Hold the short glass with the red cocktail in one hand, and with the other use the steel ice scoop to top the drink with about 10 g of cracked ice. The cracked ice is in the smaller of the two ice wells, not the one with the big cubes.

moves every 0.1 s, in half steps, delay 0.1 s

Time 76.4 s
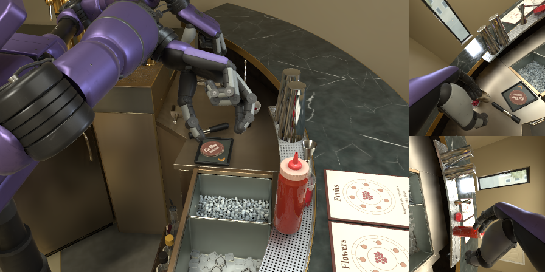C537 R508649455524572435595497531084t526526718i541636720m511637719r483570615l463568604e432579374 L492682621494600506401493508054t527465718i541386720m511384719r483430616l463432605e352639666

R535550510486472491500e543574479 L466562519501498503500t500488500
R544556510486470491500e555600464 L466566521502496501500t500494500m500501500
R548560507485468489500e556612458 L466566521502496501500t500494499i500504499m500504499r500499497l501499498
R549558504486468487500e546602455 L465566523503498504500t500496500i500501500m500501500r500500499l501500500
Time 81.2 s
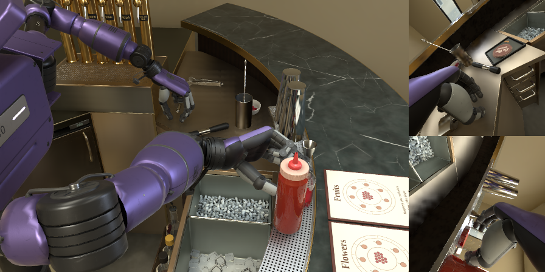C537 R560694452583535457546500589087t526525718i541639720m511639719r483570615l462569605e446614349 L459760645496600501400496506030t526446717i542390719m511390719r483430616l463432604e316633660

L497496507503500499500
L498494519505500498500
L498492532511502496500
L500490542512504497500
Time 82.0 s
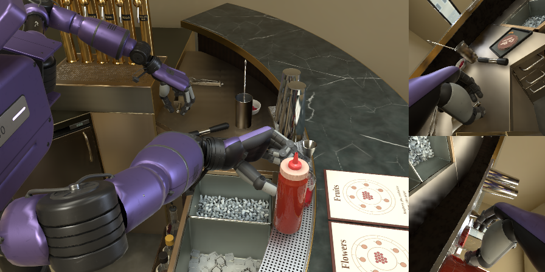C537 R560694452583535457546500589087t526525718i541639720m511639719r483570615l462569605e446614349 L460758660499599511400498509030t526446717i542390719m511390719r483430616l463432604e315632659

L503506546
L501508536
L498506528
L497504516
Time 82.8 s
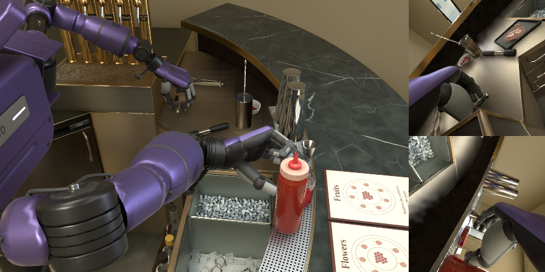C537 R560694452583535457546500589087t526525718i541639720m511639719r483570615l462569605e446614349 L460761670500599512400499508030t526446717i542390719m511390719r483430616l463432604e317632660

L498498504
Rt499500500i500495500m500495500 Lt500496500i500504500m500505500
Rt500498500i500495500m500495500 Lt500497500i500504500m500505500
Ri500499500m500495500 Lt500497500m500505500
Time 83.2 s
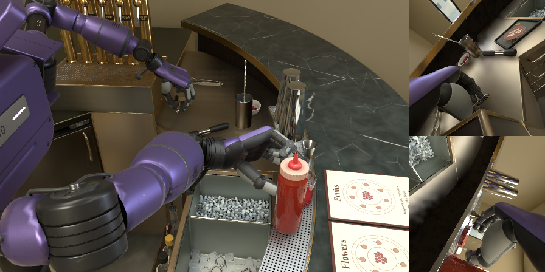C537 R560694452583535457546500589079t526527718i541633720m511633719r483570615l462569605e446614349 L461761671500599512400499508020t527441717i542395719m511397719r483430616l463432604e317632660

Rt500499500i500501500m500495500 Lt500497501i500504501m500505500
Rt500505500i500497500m500499500l501500499 Lt499497501i500504501m500505500
Rt501517498i499491499m500495498r500501496l501500496 Lt499501500i499505500m500500499
Rt502527496i499487498m500490497r500500495l501501495 Li499507499m500499499
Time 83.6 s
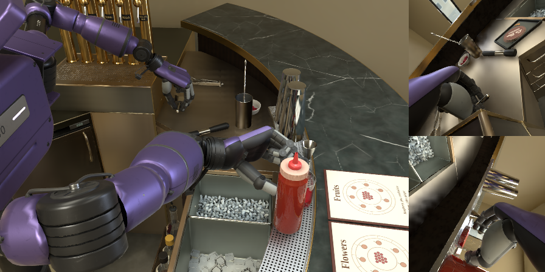C537 R560694452583535457546500589076t526528718i541630720m511630719r483570614l463569603e446614349 L461760671500599512400499508014t526440719i542400720m511400720r483430616l463432604e317632660

Rt502529495i499486497m500487496r500500495l501501496 Lt500501499i500504499
Rt502529495i499484497m500485496r500500495l501501496 Lt501485496i499504498m500506498r500500498l501500498
Rt502529495r500501495l501501496 Lt503474493i498507497m500511496r500500495l501499495
Rr500501495l501501496 Lt503468490i497511496m499514495r500500495
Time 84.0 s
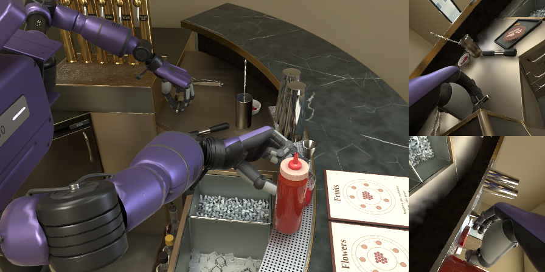C537 R560694452583535457546500589074t526529717i542630719m511629719r483570607l463570597e446614349 L461761671500599512400499508011t526438717i541402719m511401719r483430613l463431602e317632660

Rm499486497r500501495l500501496 Lt503471490i497513495m499514494r500500495l501499496
Rr499501495l500501496 Lt503472491r500500495l501499496
Li498514495r500499495l501499496
Rr499502497l500501497 Lr499499495l500499496
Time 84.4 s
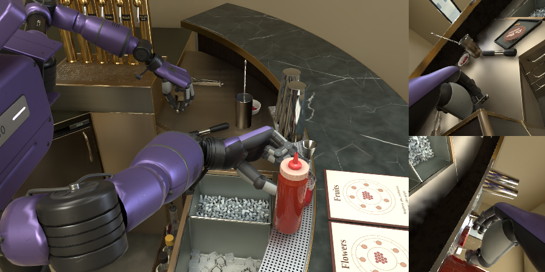C537 R560694452583535457546500589074t526529718i542630719m511629719r483571601l462572592e446614349 L461760671500599513400499508010t526437718i541402719m511401719r483430607l463430596e317632660

Lr499499495l500499496
Rr500502498l500501498
Rr500502498 L496498498r500499496l500499496
L496496494
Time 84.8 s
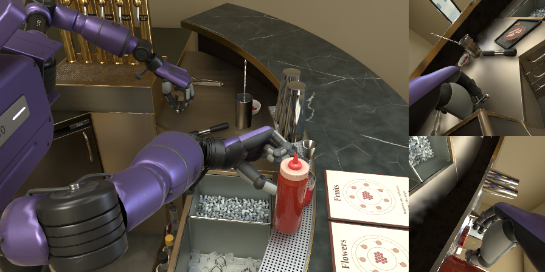C537 R560694452583535457546500589074t526529718i542630719m511629719r483573599l461573589e446614349 L460760670500599512400499508010t527437718i542402719m511401719r483429601l462428591e317632660

R496494500r499502499 L497492488m499514493r500498497l500498498
R496490500 L497488483e519510507
R493488501 L497484474r499497499
R487486505 L497480461500502500500
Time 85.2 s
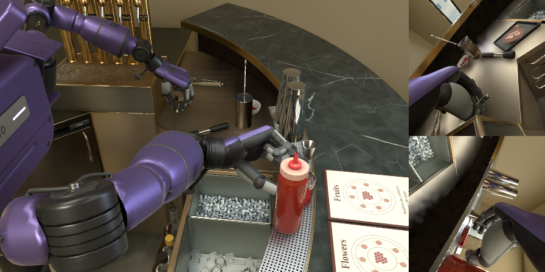C537 R560693452583535457546500589074t527529718i542630719m511629719r482575598l461573589e446614349 L460758667500599512400499508010t527437718i542402719m512401719r483427598l462426589e316632659

R480486510499498502500 L500474449500506500500
R472486513 L504470440499508502500
R464488516 L508466433497510501500e531508510
R457492521 L511464421497516501500e539512512
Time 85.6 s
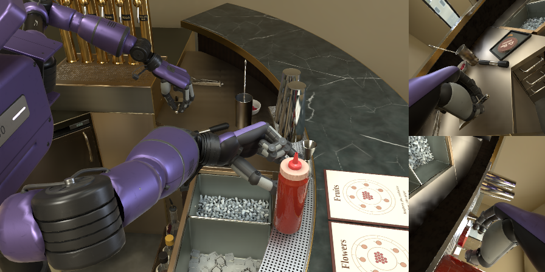C537 R556691454583536458545500589074t527529718i542630719m511629719r482575598l461573589e445611349 L461753656500599513401499512010t527437718i542402719m512401719r482426598l461426589e315630659

R453492524 L516462415499520502500e546512515
R450492525 L521464406499524502500e556512518
R450492525 L525468406497526501500e568512519
R448494526 L524474407495528502500e579516520
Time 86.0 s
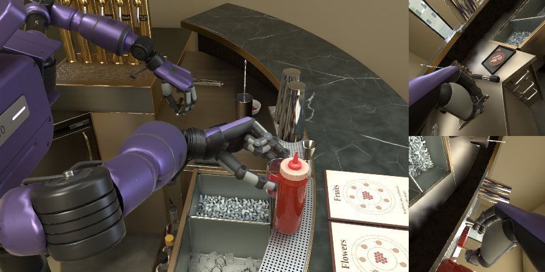C537 R545690459583536458545500589074t527529718i542630719m511629719r482575598l461573589e445609352 L466745634502599513404498529010t527437718i542402719m512401719r482426598l461426589e318631660

R449494524 L528476409495528502500i497513495m498515492r500499499e585520521
R448500520500500500500 L530480404494532504500e598526522
R451502510500498500500 L531484402492534503500e601528521
R452504504497496501500 L533484403492532503500e609530519
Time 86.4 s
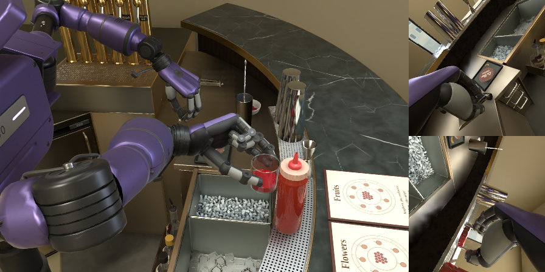C537 R535689463584536460544499590074t527529718i542630719m511629719r482575598l461573589e445608354 L473741614502600510414497551009t527437718i542402719m511401719r483425598l461426589e331634663

R455504501497496501500 L530486404494532504500e612530516
R460504501498496499500 L533486403493534501500e617530511
R466506497499496502500 L530492399493534501500
R473502496499496502500 L529494397495534502500
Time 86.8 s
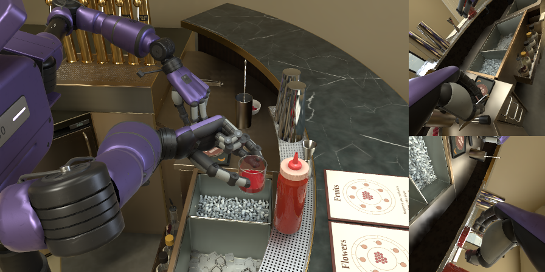C537 R526691464586536464539499592074t527529718i542630719m511629719r482575598l461573589e445608351 L480739593502600506429497571009t527437718i542402719m511401719r483425598l461426589e348639666

R479500497 L524498398496534505500
R486500498497500501500 L520504403495532502500
L517512404495532502500
R496498500 L510518401496532503500
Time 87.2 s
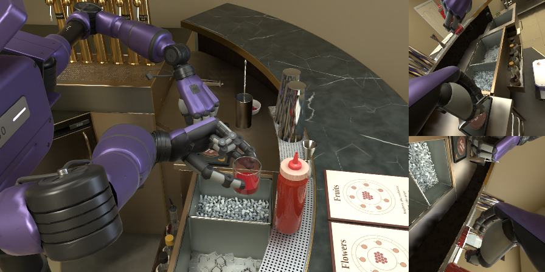C537 R524691463586536465538500593074t527529718i542630719m511629719r482575598l461573589e444607350 L485740572499600504450496587009t527437718i542402719m511401719r483425598l461426589e371645665

L510520396496534503500
L511520394497534501500e635534463
L509520398497534501500e632530456
L509518402496532500500e626532449
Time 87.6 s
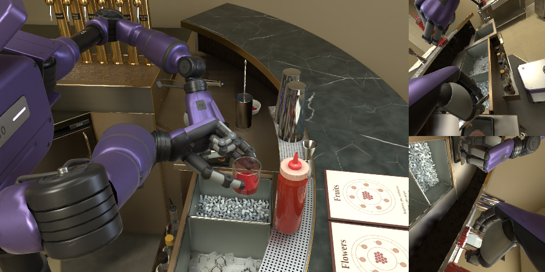C537 R524691463586536464538500592074t527529718i542630719m511629719r482575598l461573589e444607350 L487745552497600503471496596009t527437718i542402719m511401719r483425598l461426589e389650660

L506520408496530503500e619534446
L507518410497528501500e612534442
L504516422497524501500e597528444
L503512437496518500500e580526449
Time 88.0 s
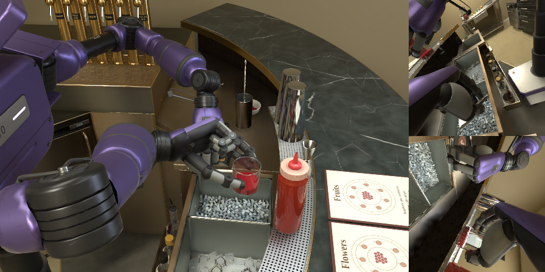C537 R524692463586536464538500592074t527529718i542630719m511629719r482575598l461573589e444607350 L489750530494600503497497600009t527437718i542402719m511401719r483425598l461426589e415656648

Rt500530495i498485498 L503506457496514498500e558518461
L499504473497508496500
L498500486499504497500
L496498494498500499500
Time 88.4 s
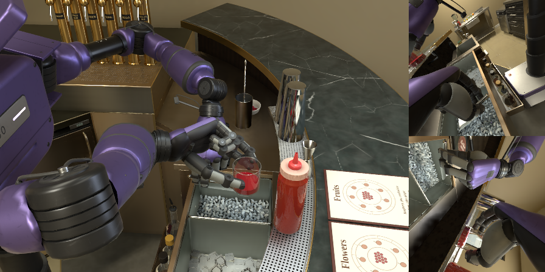C537 R524692463586536464538501592074t526529718i541630720m511629719r482575598l461573589e444607350 L490752523494600503505497600009t527437718i542402719m511401719r483425598l461426589e422658644

R496496500
hold
hold
L504510500498500504500
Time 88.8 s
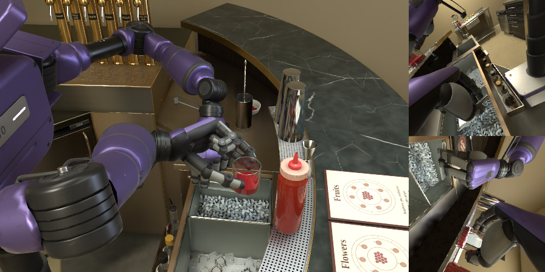C537 R523691463586536464538501592074t526529718i541629720m511629719r482575598l461573589e444607350 L490752523494600502504498600009t527437718i542402719m511401719r483425598l461426589e422658644

L513524500499500511500
L524548500500500522500
L533564500501500529500
L536574499502500532500
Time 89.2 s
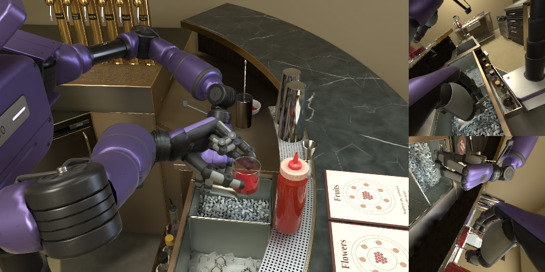C537 R523691463586536464538500592074t526529718i541629720m511629719r482575598l461573589e444607350 L493759523482598501505500600009t527437718i542402719m511401719r483425598l461426589e427661640

L534572498504498529500e582550411
L525564499505498518500e566540423
L519552498505498504500e545532442
L513540500
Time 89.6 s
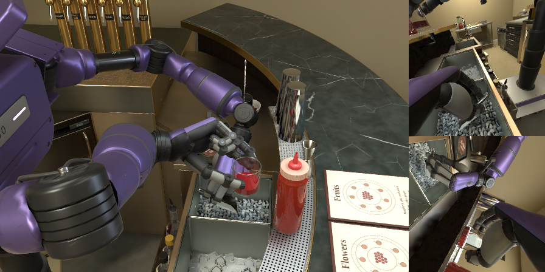C537 R524691463586536464538500592074t526529718i541629720m511629719r482575598l461573589e444607350 L499773523461592501505501600009t527437718i542402719m511401719r483425598l461426589e441671626

L513530500
L513520500
L513514500502500492500
L516510499t502473491m499515493
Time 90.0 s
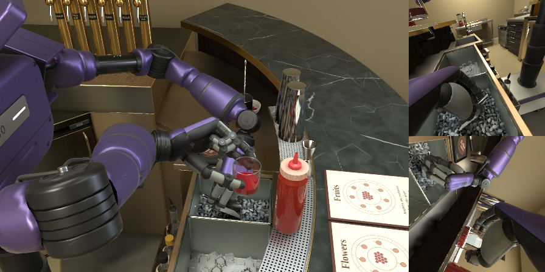C537 R524691463586536464538501592074t526529718i541629720m511629719r482575598l461573589e444607350 L502780523463593502505500600009t527437718i542402719m511402719r483425598l461426589e443675622

L516508499
L514510498500500496500
L513510500501500494500
L511510501500500491500
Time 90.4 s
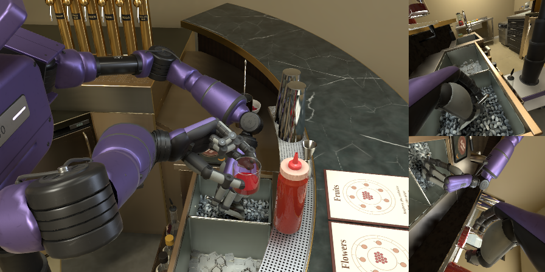C537 R524691463586536464538500592074t526529718i541629720m511629719r482575598l461573589e444607350 L506783522465594502505499600009t526437718i541402719m511402719r483425598l461426589e445676620

L509510500501500489500
L504512500500500487500
L500512500500500487500
L495510502499500484500e500504500
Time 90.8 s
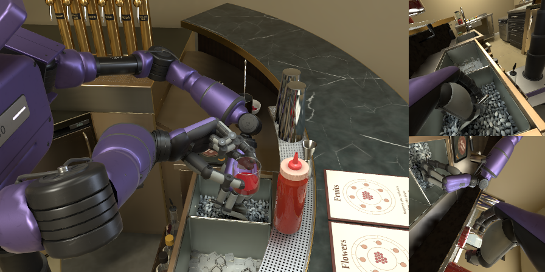C537 R524691463586536464538501592074t526529718i541629720m511629719r482575598l461573589e444607350 L509786522472596503505499600009t527437718i541402719m511402719r483425598l461426589e444677620

L490510502499500484500e496502505
L488508501497500483500
L488506501497500483500
L488506501497500483500
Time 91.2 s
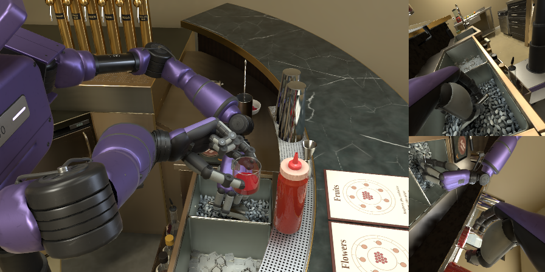C537 R524691463586536464538501592074t526529718i541629720m511629719r482575598l461573589e444607350 L508789522485599503505498600009t527437718i541402719m511402719r483425598l461426589e439675627

L488506503497500483500
L486508502497500483500
L486510502497500483500i498512496m499516492
L487510500498500481500
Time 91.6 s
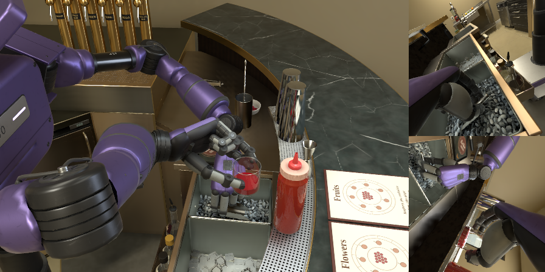C537 R524691463586536464538501592074t526529718i541629720m511629719r482575598l461573589e444607350 L507791522496600502504498600009t527437718i542402719m511402719r483425598l461426589e434674631

L486510502496500480500
L484508501497502479500
L483506503497502479500
L484494501498500477500e485496513
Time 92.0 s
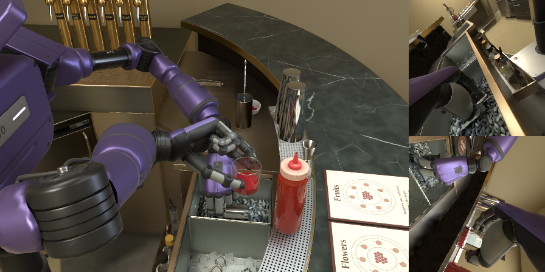C537 R523691463586536464538501592074t526529718i541629720m511629719r482575598l461573589e444607350 L505793522513599501504498600009t527437718i542402719m511402719r483425598l461426589e426673638

L484480501498500477500e484490515
L485458499497502479500e484486515
L484444501499502484500
L488434503498502490500
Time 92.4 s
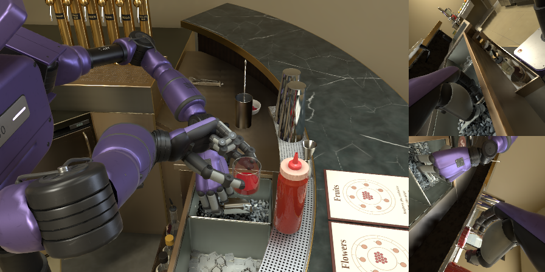C537 R523691463586536464538501592074t526529718i541629720m511629719r482575598l461573589e444607350 L503786523529596500504498600009t527437718i542402719m511402719r483425598l461426589e419668644

L488434501498502495500
L494446499499500497500
L496464500
L496484500
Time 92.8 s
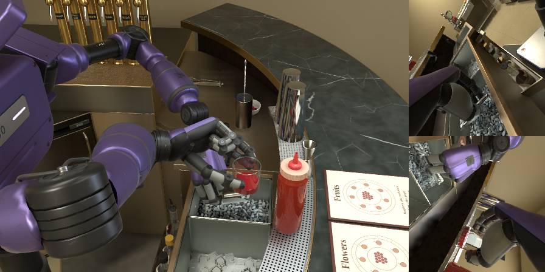C537 R523691463586536464538501592074t526529718i541629720m511629719r482575598l461573589e444607350 L502775523533595500504499600009t527437718i542402719m511402719r483425598l461426589e414665648

hold
hold
hold
hold
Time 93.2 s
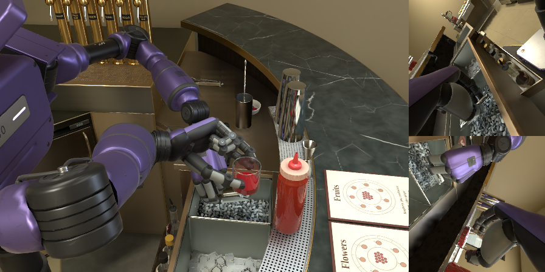C537 R523691463586536464538501592074t526529718i541629720m511629719r482575598l461573589e444607350 L502774523532595500504499600009t527437718i542402719m511402719r483425598l461426589e415664648

hold
R495498502 L501490503501498498500
R490498502501498498500 L503478504501494498500
R483498503 L508462506501488498500
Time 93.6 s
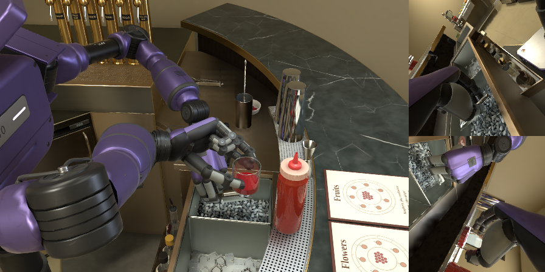C537 R523692463586536464538500592074t526529718i541629720m511629719r482575598l461573589e444607350 L503773523532595500503499600009t527437718i542402719m511402719r483425598l461426589e414664648

R478498505500498500500 L512448508501484498500
R474500508500496500500e504518491 L516430512501478498500
R469500510500496500500e504518491 L522418515501472498500
R461504508500496500500 L524404514501468498500
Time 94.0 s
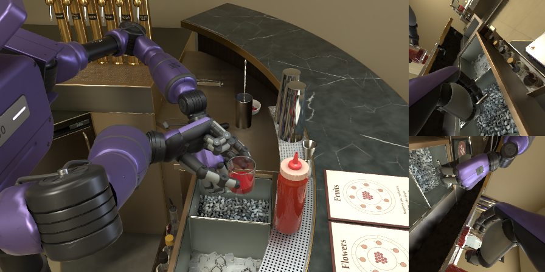C537 R518692465587536467535500594074t526529718i541629720m511629719r482575598l461573589e444608349 L507759526532594506485499599009t527437718i542402719m511402719r483425598l461426589e411659650

R456502508498494499500 L524396509501466498500e523476489
R454502509498494499500 L526392501502464496500
R455502510500496500500 L523394493504464497500
R455504510500496500500 L519394483503464499500
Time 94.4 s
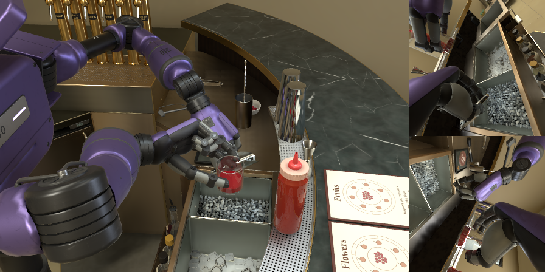C537 R510693466589536471531500595074t526529718i541629720m511629719r482575598l461573589e444608349 L512740528531594513462499593009t527437718i542402719m511402719r483425598l461426589e411655651

R457504511498496499500 L519392474503464499500
R458504513498496499500 L516392466504464497500
R461502517500496500500 L514390460504466497500e596478433
R466502521499496502500 L514390458504466500500e602470425
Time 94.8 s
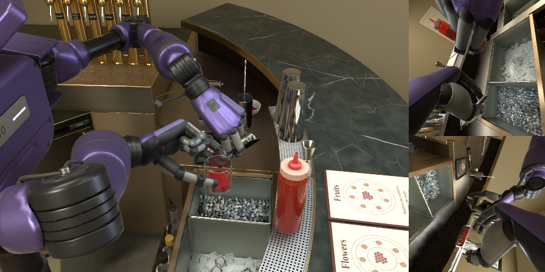C537 R501694469590535475527499596074t526529718i541629720m511629719r482575598l461573589e445608351 L516715522525594522435500576009t527437718i542402719m511402719r483425598l461426589e424650643

R470502526 L515390459504464500500e604462417
R473500534500498500500 L515392459504464500500
R475502539500498500500e509522524 L512398457504464500500
R481502544e509528527 L508410451504466500500
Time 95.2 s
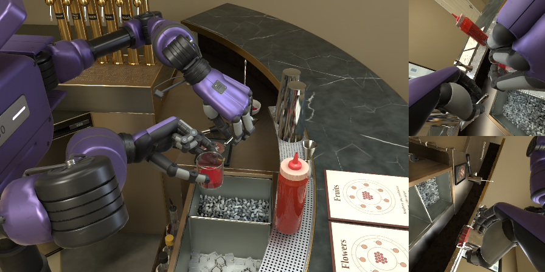C537 R496695476590536477525499597074t526529718i541629720m511629719r482575598l461573589e446609358 L520692514517595527417499555009t527437718i542402719m511402719r483425598l461426589e441641629

R487500547e513546524 L503424444505466503500
R488500549e517566515 L496440438505466504500
R486500549e517576510 L491456431505466504500
R486500549e516578508 L483474423502466505500e572462373
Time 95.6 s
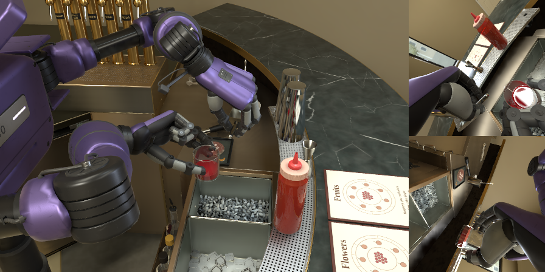C537 R493696486590536475526500596074t526529718i541629720m511629719r482575598l461573589e449619366 L519679502506595529405496531009t527437718i542402719m511402719r483425598l461426589e457632609

R486500549e513572510 L477488418502466505500e559444377
R487500547e508552515 L475492417501466507500e545428382
R485500546e504534520 L475494417501466507500e534420381
R486498542e503530517 L475492417499466506500e524420385
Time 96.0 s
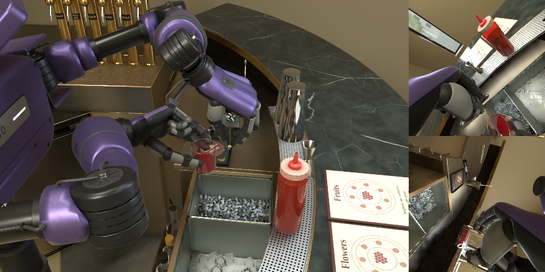C537 R491697496590536475526500596074t526529718i541629720m511629719r482575598l461573589e450629374 L514678485492596528401490504009t527437718i542402719m511402719r483425598l461426589e465616586

R489498537e502528510 L476492420497468505500e516426388
R492498531e503522504 L478492425497470505500e507432397
R492498525 L479494432497472505500e499436404
R492498516 L480494444496478503500t501474491m499517491e496448420
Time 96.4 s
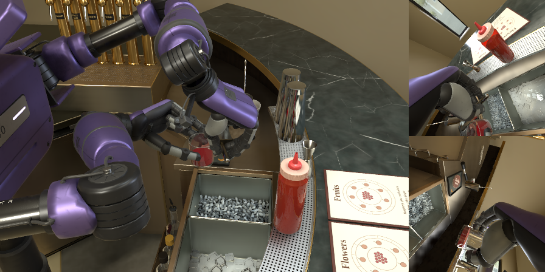C537 R490697503590536475526500596074t526529718i541629720m511629719r482575598l461573589e450632381 L509678469480595524403485479009t527437718i542402719m511402719r483425598l461426589e466599565

R493498510 L484494455497482501500e494460437
L490494471497488501500e496474454
L493496483497494501500e499490471
L495496493e502502486
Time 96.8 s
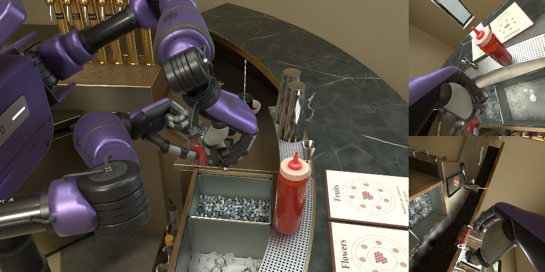C537 R489697504590536476525500597074t526529718i541629720m511629719r482575598l461573589e450632381 L507677461475595521407482469009t527437718i542402719m512402718r483425598l461426589e464590555

hold
L496496500498500499500
hold
L497498501
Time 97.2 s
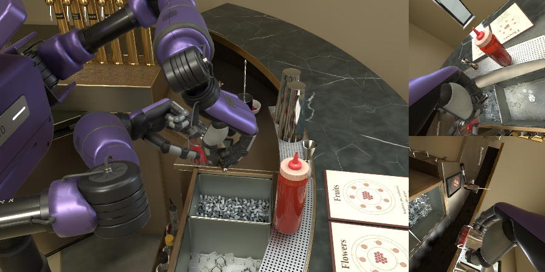C537 R489697504590536477525499597074t526529718i541629720m511629719r482575598l461573589e450632381 L507677461476595520407483469009t527437718i542402719m512402718r483425598l461426589e464589556

Rt502530495m500486496 L496500505498500499500
L493498510495500497500
L491496520491500496500
L488494525487500496500
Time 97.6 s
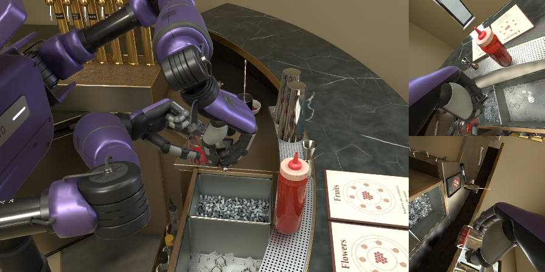C537 R489697504590536477525499597074t526529718i541629720m511629719r482575598l461573589e450632381 L507677463478596516406484470009t527437718i542402719m512402718r483425598l461426589e463590561

L486490529483498494500
L487484527479498492500
L486476524477500491500
L485472522477500491500
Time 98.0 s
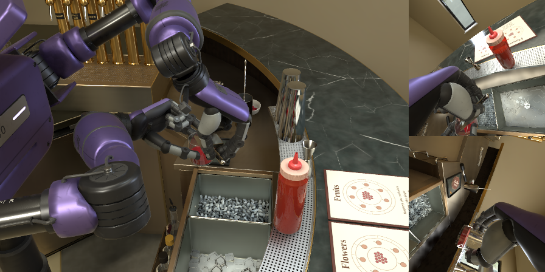C537 R489697504590536477525499597074t526529718i541629720m511629719r482575598l461573589e450632381 L505675468485599501405486472009t527437718i542402719m512402718r483425598l461426589e459592578

L489472519479498492500e485516559
L490474517479498492500
L490474517479498492500
L489474519480498491500
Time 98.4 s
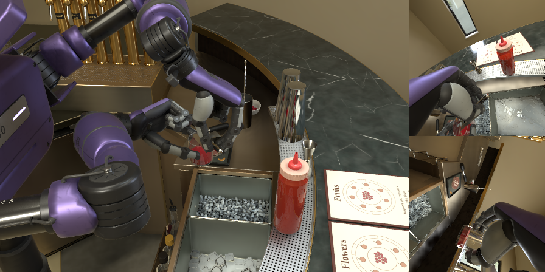C537 R489697504590536477525499597074t526529718i542629720m511629719r482575598l461573589e450632381 L504670470493599485404489473009t527437718i542402719m512402718r483425598l461426589e454594594

L490478515484498492500
Rt502531495i499484497m499485496 L490482511487500496500
L494490504492500498500
L496494503
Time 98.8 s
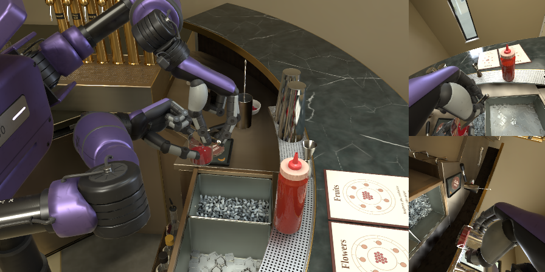C537 R489697504590536477525499597074t526529718i542629720m511629719r482575598l461573589e450632381 L503666472499597474404492474009t527437718i542402719m512402718r483425598l461426589e450597603

L496496500499500502500
hold
hold
hold
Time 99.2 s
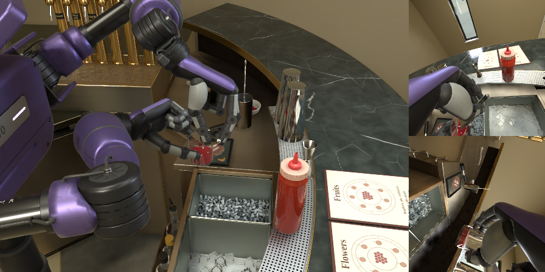C537 R489697504590536477525499597074t526529718i542629720m511629719r482575598l461573589e450632381 L503666472498596473404491474009t527437718i542402719m512402718r483425598l461426589e449598604

L497498501
hold
hold
hold
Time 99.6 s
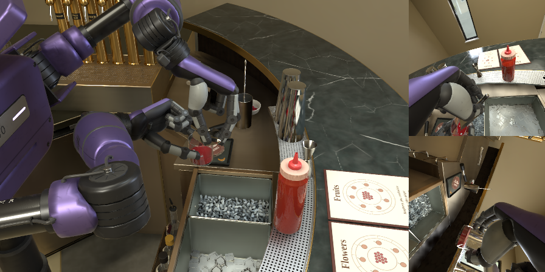C537 R489697504590536477525499597074t526529718i542629720m511629719r482575598l461573589e450632381 L503666472498596474404491474009t527437718i542402719m512402718r483425598l461426589e449598604

hold
L494496499
hold
hold
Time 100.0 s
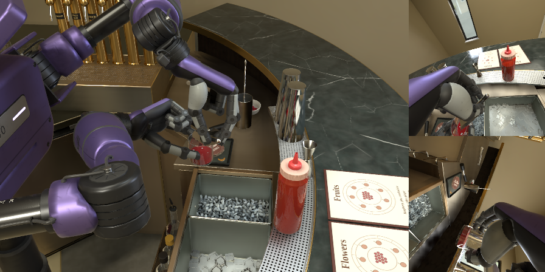C537 R489697504590536477525499597074t526529718i542629720m511629719r482575598l461573589e450632381 L503666472498596473404491474009t527437718i542402719m512402718r483425598l461426589e449597604

hold
hold
L498492495506500501500
L502488487510500502500
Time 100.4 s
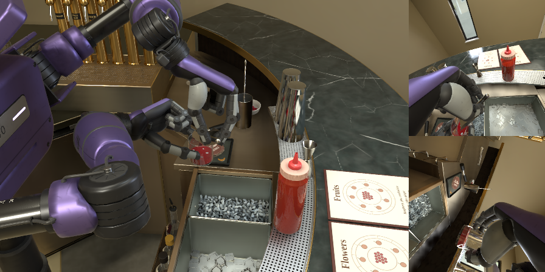C537 R489697504590536477525499597074t526529718i542629720m511629719r482575598l461573589e450632381 L503666472498597474404491474009t527437718i542402719m512402718r483425598l461426589e449597604

R496496498 L506480478518502504500
R498496495 L510480478522504506500
R500496491 L515488492521510503500
R502496487 L517504510518518500500
